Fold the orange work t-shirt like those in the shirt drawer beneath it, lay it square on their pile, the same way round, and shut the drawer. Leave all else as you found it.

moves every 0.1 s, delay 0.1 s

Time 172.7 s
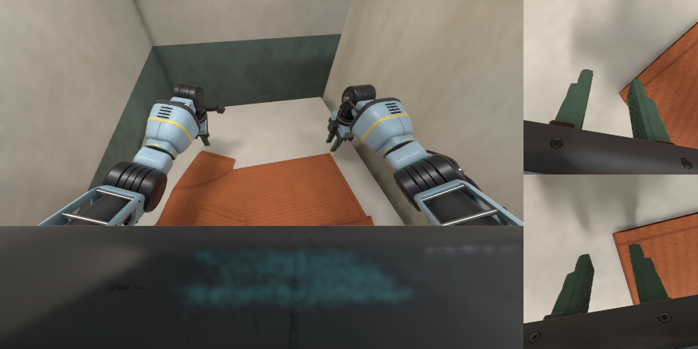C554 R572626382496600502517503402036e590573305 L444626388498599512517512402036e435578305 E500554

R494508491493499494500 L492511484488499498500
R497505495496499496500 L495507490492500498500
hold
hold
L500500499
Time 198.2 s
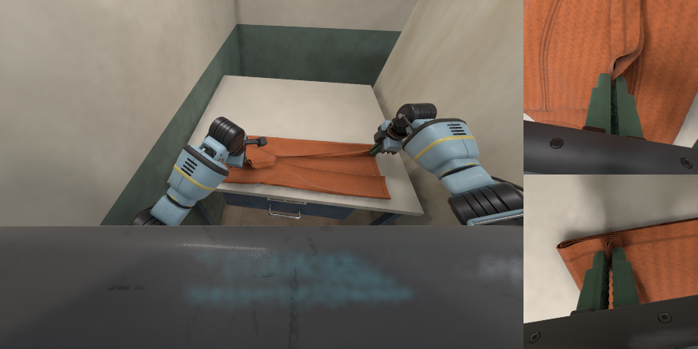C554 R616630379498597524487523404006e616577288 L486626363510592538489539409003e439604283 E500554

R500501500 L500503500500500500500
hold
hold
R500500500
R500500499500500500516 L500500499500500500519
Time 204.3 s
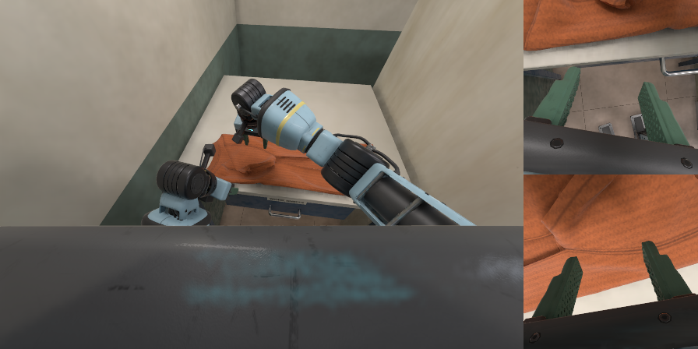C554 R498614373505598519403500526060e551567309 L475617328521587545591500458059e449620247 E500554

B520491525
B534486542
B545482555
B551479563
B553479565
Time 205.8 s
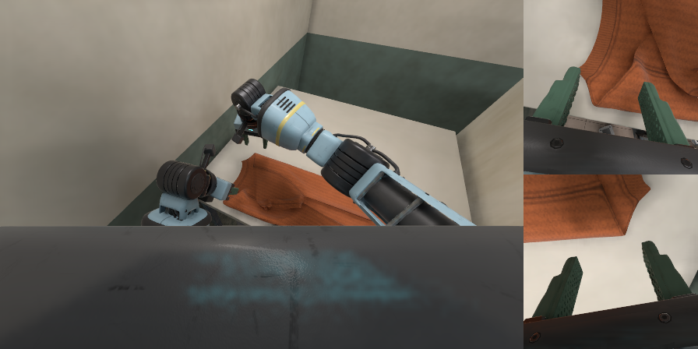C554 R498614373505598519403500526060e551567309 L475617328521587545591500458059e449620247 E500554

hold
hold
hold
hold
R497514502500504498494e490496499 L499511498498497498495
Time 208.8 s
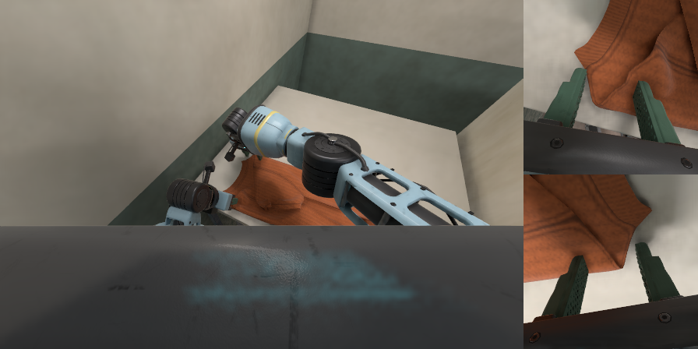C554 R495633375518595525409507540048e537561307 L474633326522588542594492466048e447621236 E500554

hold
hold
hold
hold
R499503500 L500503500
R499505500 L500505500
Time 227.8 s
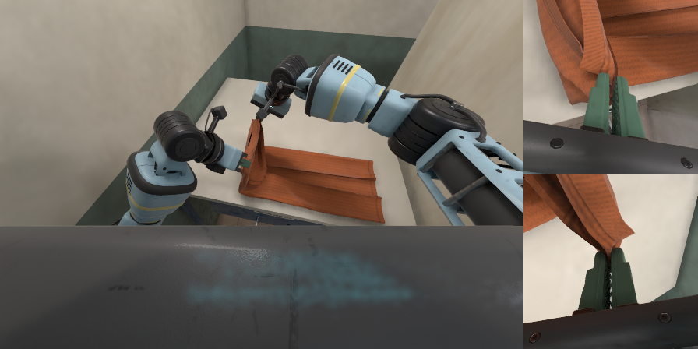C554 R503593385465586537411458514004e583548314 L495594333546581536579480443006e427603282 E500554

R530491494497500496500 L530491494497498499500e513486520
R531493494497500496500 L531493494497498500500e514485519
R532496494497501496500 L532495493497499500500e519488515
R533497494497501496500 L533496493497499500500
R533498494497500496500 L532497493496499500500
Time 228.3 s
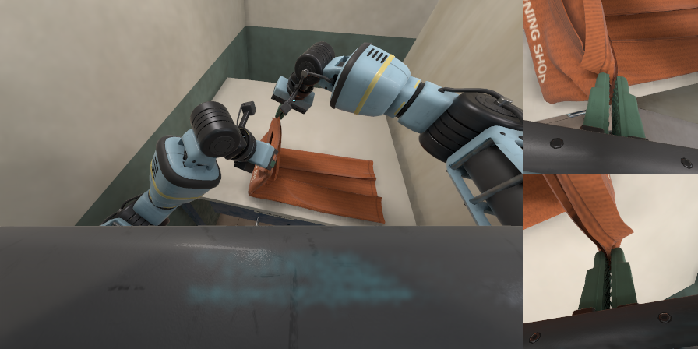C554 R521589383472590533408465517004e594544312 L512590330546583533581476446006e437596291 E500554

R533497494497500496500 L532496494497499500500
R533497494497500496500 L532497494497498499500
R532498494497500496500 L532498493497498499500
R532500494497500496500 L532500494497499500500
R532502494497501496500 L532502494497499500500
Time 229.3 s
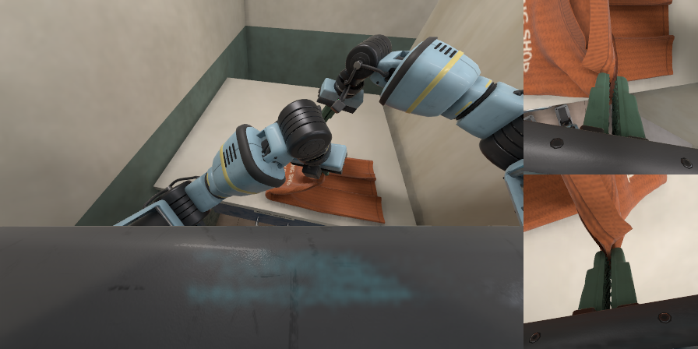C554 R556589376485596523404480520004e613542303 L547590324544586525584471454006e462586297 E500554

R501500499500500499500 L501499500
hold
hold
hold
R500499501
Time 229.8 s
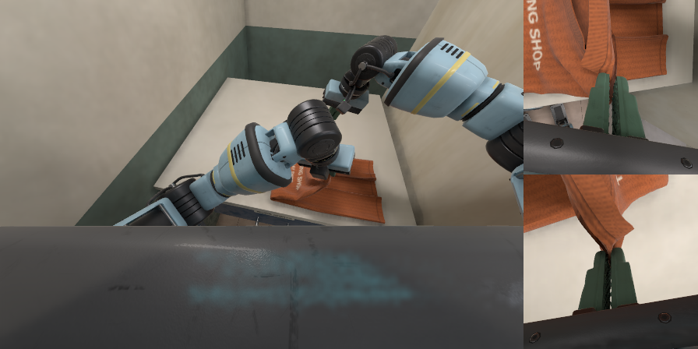C554 R557590376486596523404481520004e613542303 L548590324545586525584470455006e462586297 E500554

R500498501
L500499500
hold
hold
hold
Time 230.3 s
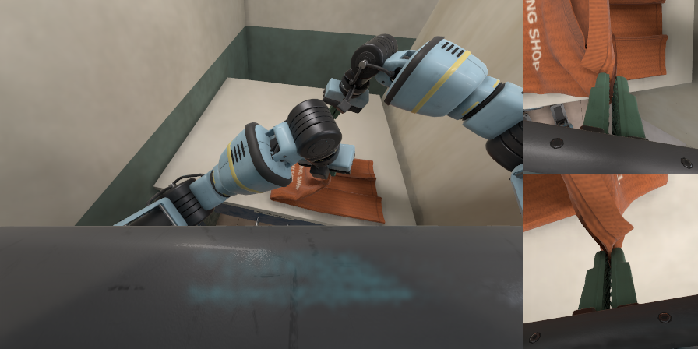C554 R557589376486596523404481520004e613542303 L548590324545586525584470455006e462586297 E500554

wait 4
R498500500 L499500500500499500500 B500500499
R496500501500499500500 L497500501 B501500497
R494500502 L496500501500499500500 B501500494
R492500502500499500500 L495500502500498500500 B501500492
R490500502500498500500 L493500501500498500500 B501500490
R488499502500497500500 L492500501500498500500 B502500488
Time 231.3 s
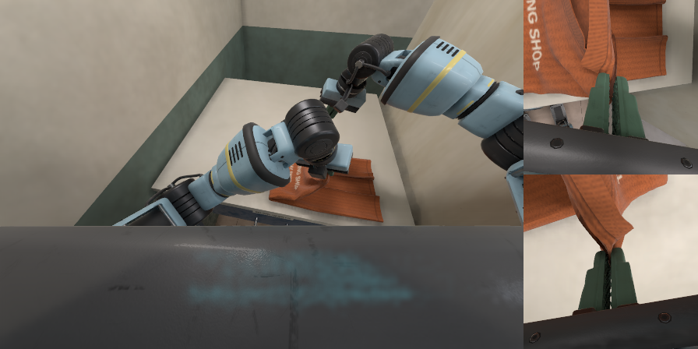C554 R554589377485596523404481518004e611542304 L546590325544586526585470457006e461586297 E500554

R486499502500497500500 L491500502500497500500 B502500486
R484500503500497500500 L490500503500497500500 B503500485
R483501503500497500500 L489500502500497500500 B503500484
R481500503500496500500 L488500502500496500500 B503501482
R480500503500496500500 L487500502500496500500 B503501480
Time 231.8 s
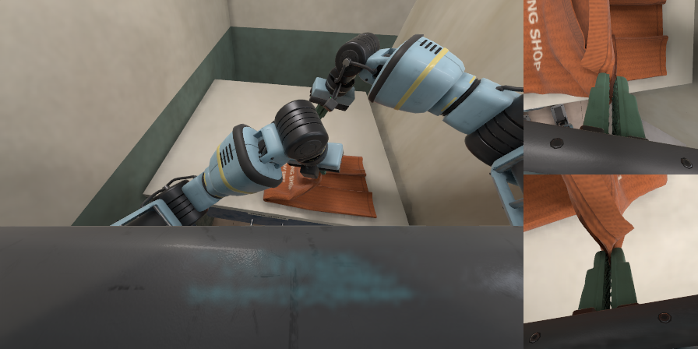C554 R545589378484596522403481512004e604542307 L541590325543586529587470461006e457588297 E500554

R478499502500496500500 L486500502500496500500 B503500479
R477500502500496500500 L486501502500496500500 B503500478
R478500502500496500500 L486501501500495500500 B503500478
R477500502500495500500 L485500501500495500500 B504500477
R475500501500495500500 L484499501499495500500 B504500476
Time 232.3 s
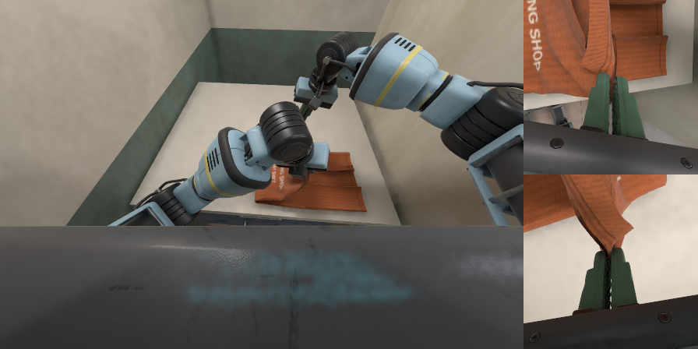C554 R533589379482596520402481505004e595542311 L533590326540586533590470469006e452590297 E500554

R475500501500495499500 L484500501499495500500 B504500476
R476500500500495499500 L484501501500495500500 B504500476
R476500500501496500500 L485500500500496500500 B503500477
R476500500501496500500 L485500500500496500500 B503501477
R477500498500495500500 L485500499500495501500 B503501477
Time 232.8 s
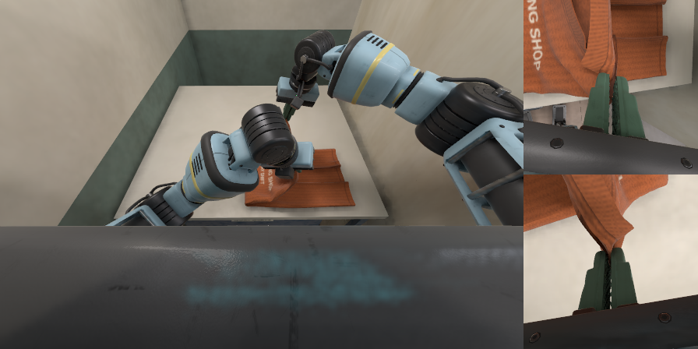C554 R520589379481596519402481496004e585542314 L525590327537586535592469477006e447592296 E500554

R477500498500495500500 L485500499500495500500 B504500478
R478500499500496500500 L486500500500496500500 B504500479
R480500499500497500500 L488500500500496500500 B503500480
R481500498500497500500 L488500499500496500500 B503500481
R482499497500496500500 L489500498500497500500 B503500483
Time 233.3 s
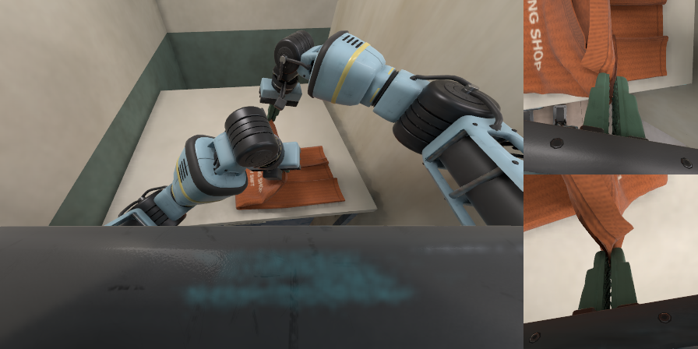C554 R508589378479596517403481488004e576542316 L517590326534586539594470485006e443594294 E500554

R484500498500497500500 L490500499500497500500 B502500485
R487500499500497500500 L491500499500497500500 B502500486
R488500498 L492500498500497500500 B502500487
R490499498500498500500 L493500499e494499501 B502500489
R492500498 L495500500499499500500 B501500492
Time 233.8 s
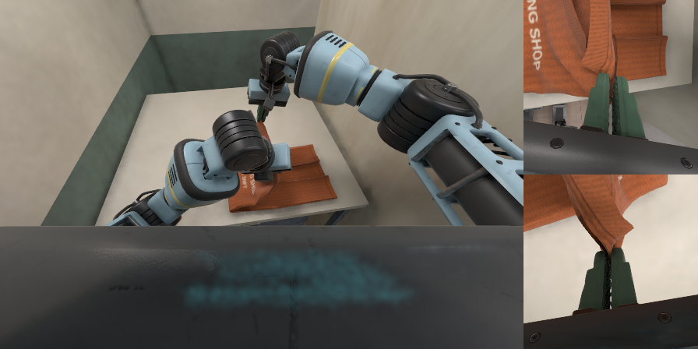C554 R500589377478596516403481483004e569541316 L512590325532586541595470490006e439595293 E500554

R494500499500499500500 L496500500499499500500 B501501494
R496499499 L498500499500499500500 B501501496
hold
hold
hold
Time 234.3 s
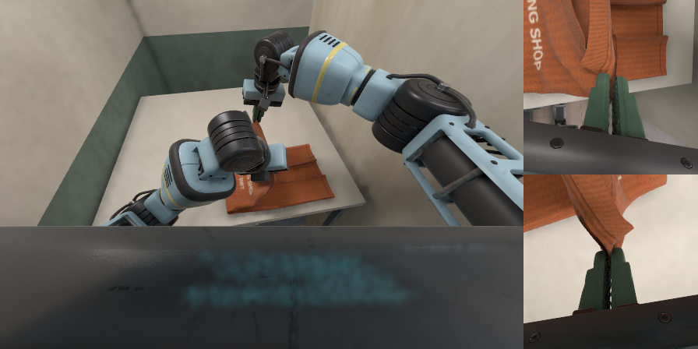C554 R498589376478596516404481481004e568541316 L511590325531586541595470491006e438595293 E500554

hold
hold
R511503502500500499500 L511502502500500499500e502496504
R522506504499500498500 L522505504499500498500e504491508
R527507506 L526506505499499497500e505489510
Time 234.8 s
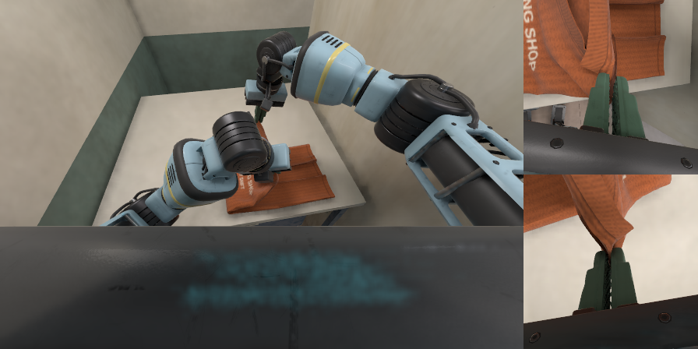C554 R503590377479597515403482481004e571542316 L515591326532586540594468491006e440593295 E500554

R526507505499500498500 L526506505499499497500e506490509
R525507505499500497500 L525506505499500497500e510494506
R524506505499500498500 L524506504499500497500
R524508505498500498500 L523507504498500497500
R523508504499500498500 L522508504498500496500
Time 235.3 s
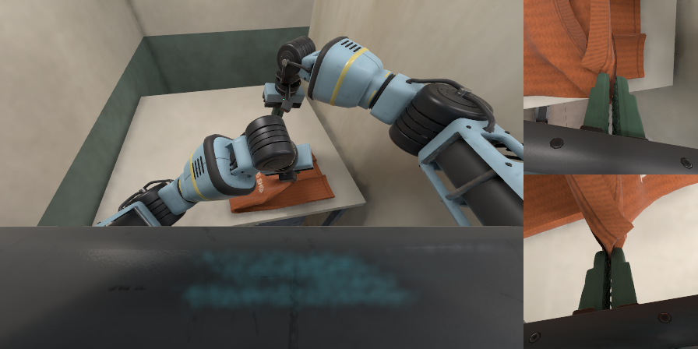C554 R516594380482598513403485482004e578543316 L529595329536585539593463493006e446590297 E500554

R521508505499500498500 L521509504499500496500
R520509505499500498500 L520509505499499497500
R521509505499500498500 L520508505499499497500
R522510504499500497500 L521509504499500497500
R523513504498500497500 L523513504499500496500
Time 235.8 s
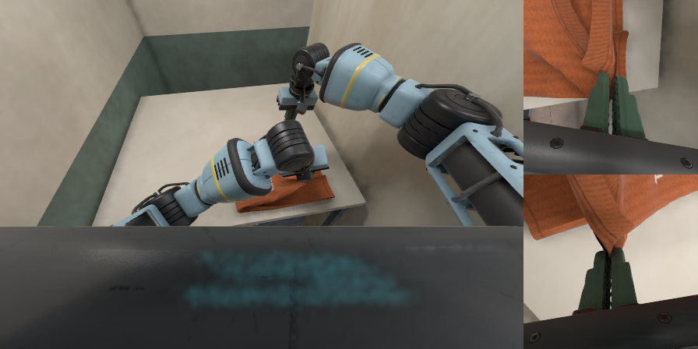C554 R528599383486598511402488482004e582545315 L540600331541583537590458495006e453591295 E500554

R524516505498500497500 L523516505499499495500
R524517505498500497500 L523517505498499495500
R523517505498500497500 L523516505498499495500
R520518505498500497500 L520518504498499496500
R516520504499500497500 L517520503498500496500e505504494
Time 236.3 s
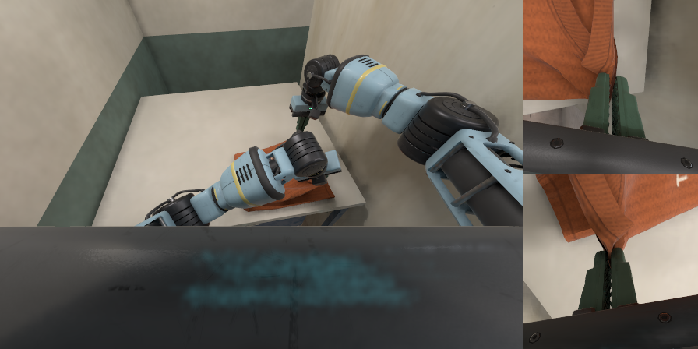C554 R540608386491599507402492482004e582549314 L552609334547581535587450498006e460594291 E500554

R514520503499500496500 L514520503499500495500e503504494
R514518503498500497500 L513518502499499495500e504505493
R509511502499500498500 L508511501499499497500
hold
hold
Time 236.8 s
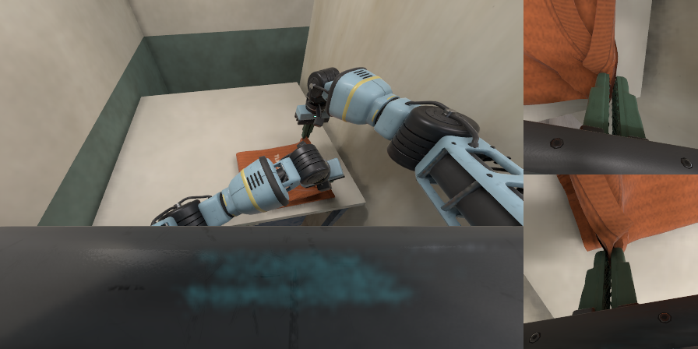C554 R545616387495600505402496482004e580552314 L557617335552579534584445500006e461595289 E500554

R500500500 L500500500
hold
hold
hold
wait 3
R503511500499500499500 L503510500499500498500
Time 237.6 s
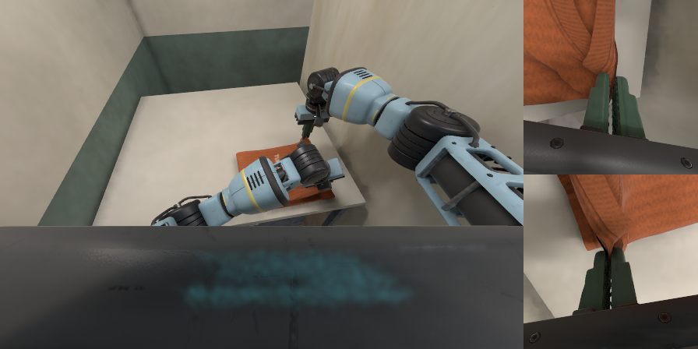C554 R545616387495600505402496482004e580552314 L558617336552579534584445500006e462595289 E500554

R507522500499500498500 L506520500498500497500
R507527501499500498500 L507524500
R505522502 L506520501500500499500
R502514500 L503513500
hold
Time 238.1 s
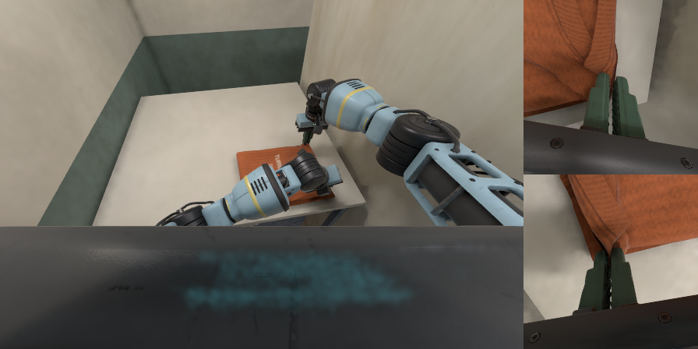C554 R548626387497600503402498482004e575557314 L560626336554578533582443501006e463598286 E500554

L500500499
hold
hold
hold
hold
R499500501
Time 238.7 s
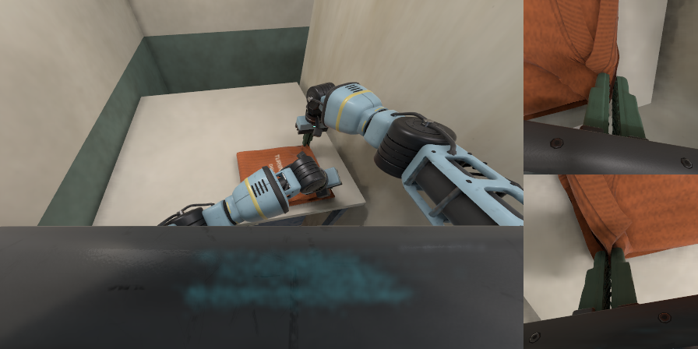C554 R548627387497600504402498482004e575557314 L560627336554578533582443501006e463598286 E500554

hold
hold
hold
R504500501500500500518 L504497501500500500516
R508499501500500500520 L507494501500500500518
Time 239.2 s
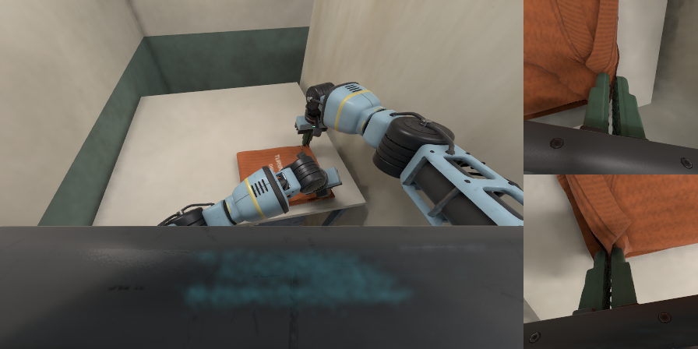C554 R548627388497600504402498482007e574557314 L561627336554578533582443501015e463598286 E500554

R511498502 L509494501500500499500
R511498502500500500504 L509497502
R510498502 L509497502500500499500e505494505
R510498502 L509496501e503493507
R510498502 L509497502500500499500e503492506
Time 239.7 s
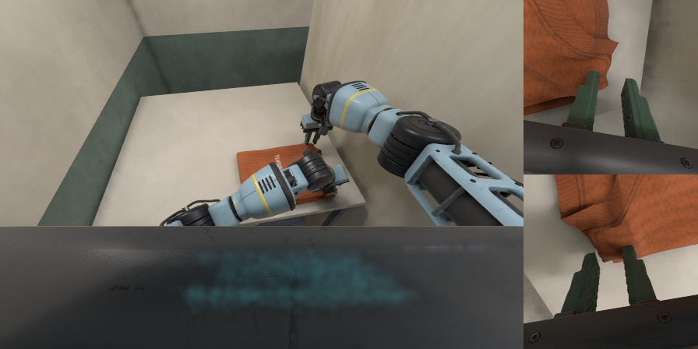C554 R554626388497600504402498482024e577556314 L566624336555577533581441501024e467595288 E500554

R509495501500500500507 L509495502501500498507e503492506
R503484500502500501500 L503485500500500500500
R497473499503500502505 L497475498499500501508
R495465499503500503500 L495468498500500502500
R494467499503499503500 L494471498
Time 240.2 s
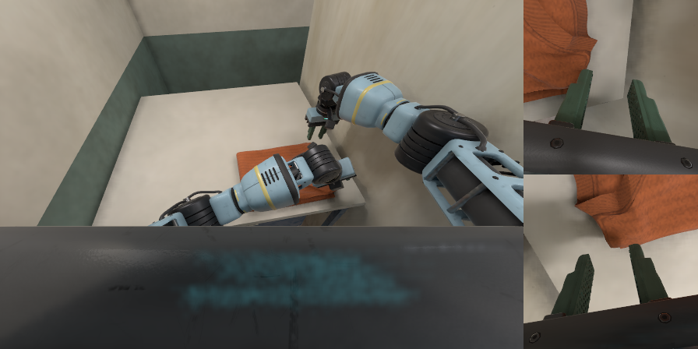C554 R555615389495600507402496482036e586551313 L567614337555577533581442501037e467590291 E500554

R496480499 L497483498
L499495500
hold
hold
hold
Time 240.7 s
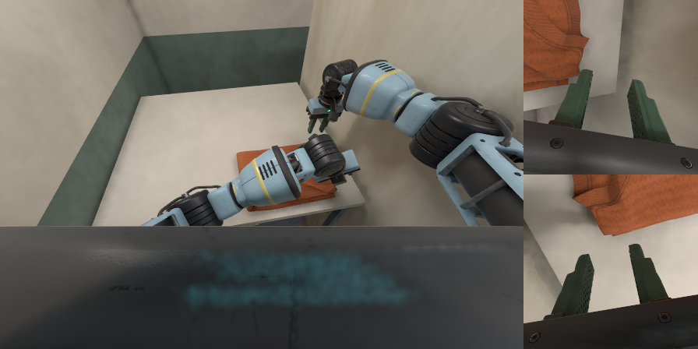C554 R554610388493599509402495481036e589549313 L566610336554577533582442501037e467589292 E500554

hold
Le496493508
Le493487514
Le493487513
hold
hold
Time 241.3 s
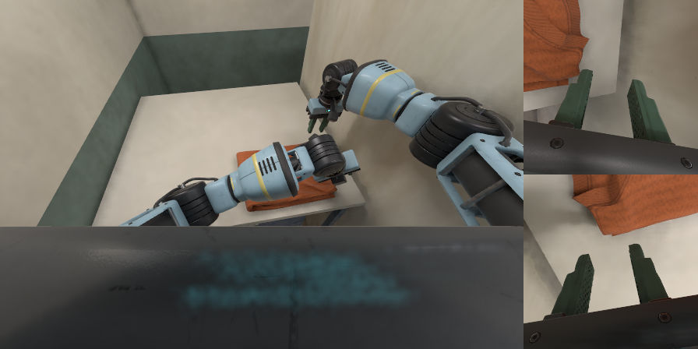C554 R554610388493599509402495481036e589549313 L566610336554577533582442501037e465585297 E500554

hold
hold
B499500500
B493500502
B482500506
B470499510
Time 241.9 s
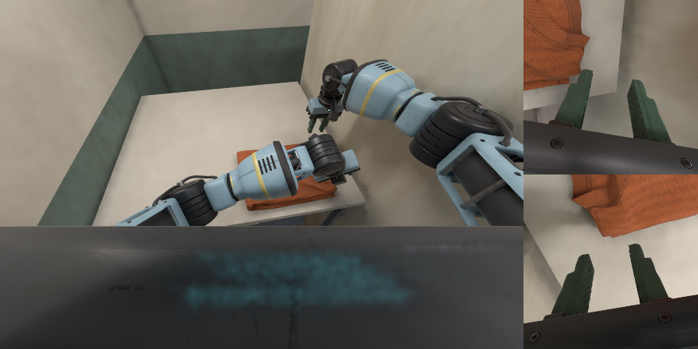C554 R554610388493599508402495481036e588549311 L566610336554577532582442501037e465585295 E500554

B459499513
B450499516
B443498518
B439498520
B436498521
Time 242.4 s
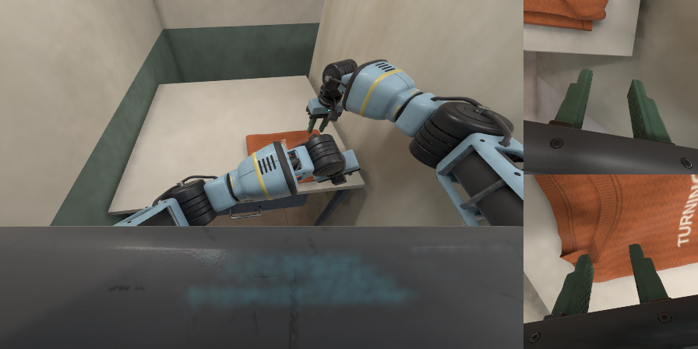C554 R554610388493599508402495481036e589549313 L566610336554577533582442501037e465585297 E500554

B435498521
B436498521
L500500500 B439498520
B444498518
B452499515
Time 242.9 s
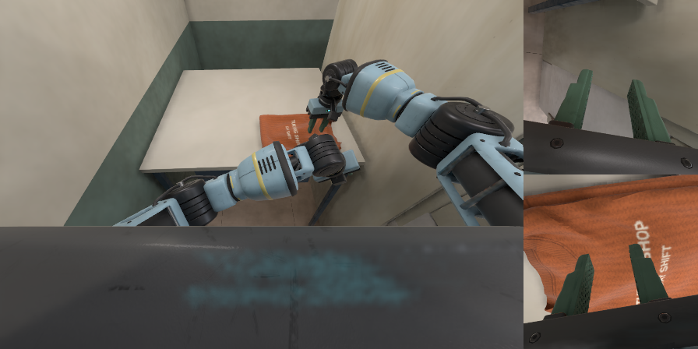C554 R554610388493599509402495481036e589549313 L566609336554577533582442501037e465585297 E500554

B461499513
B470499510
R500502503500500500500 B481500506
R500501502
hold
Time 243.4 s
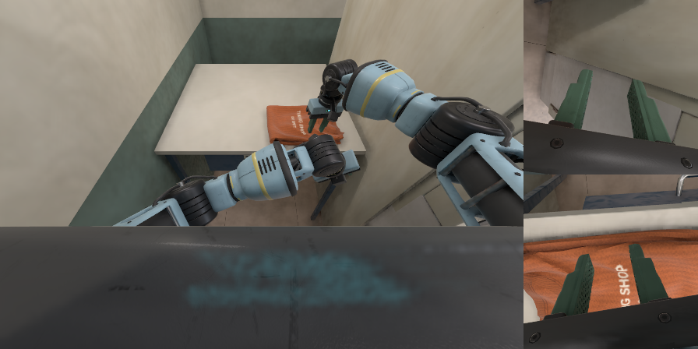C554 R554609389493599509402495481036e589549314 L566609336554577533582442501037e465585298 E500554

hold
hold
hold
hold
hold
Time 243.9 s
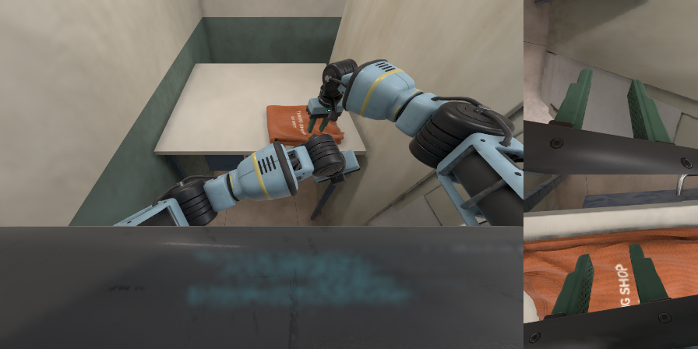C554 R554610388493599509402495481036e589549313 L566609336554577533582442501037e465585297 E500554

hold
hold
hold
R500499500501495500500 L488502504505504505500
R500499500502490500500 L477505508509508509500
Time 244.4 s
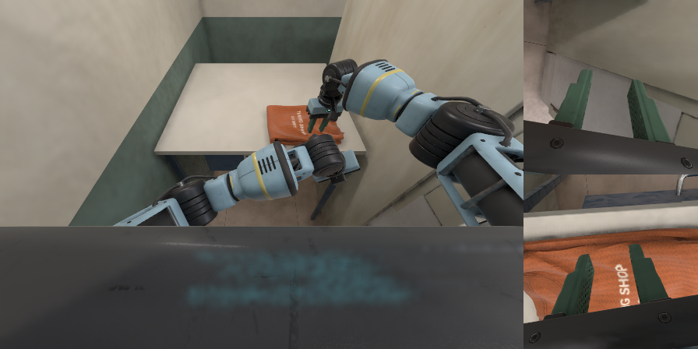C554 R554610388493599509403495478036e589549313 L564610337553578534583445497037e463585298 E500554

R500499500502488500500 L472506510510510510500
R500499500502487500500 L472506510511510511500
R500498500503487500500 L472505510511510511500
R500498500503488500500 L473505510511510511500
R500498500502488500500 L473505510511510511500e478490509
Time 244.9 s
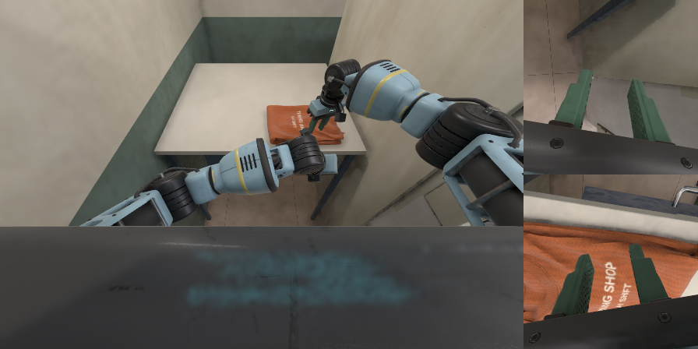C554 R554609388491599512410497456036e592549312 L549613342544580541589465471037e451582302 E500554

R499499500502488500500 L473505510510510511503
R500499500502488500500 L472504511510510511500
R500499499502488500500 L473505510510510511500
R500498499502488500500 L473504510511510511500
R499498500502488500500 L473505510511510511500
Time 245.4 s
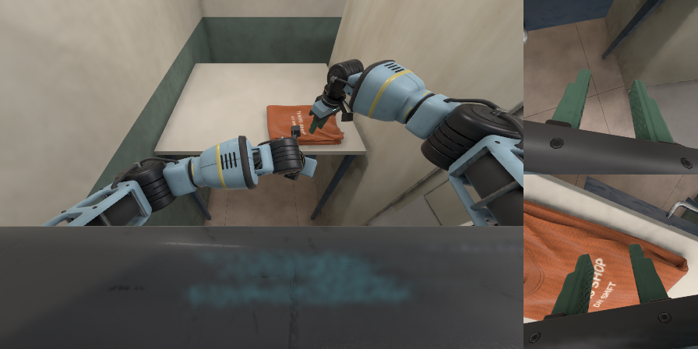C554 R554608388488598514423499436036e594549311 L534615347536579549586492450040e439578305 E500554

R500498500502488500500 L473504510511510510500
R500499500503488500500 L474505510510510510500
R500499500503488500500 L479512510510509511500e485493502
R499500499502489500500 L485518510509509511500
R500500500502490499500 L487522510509509511500
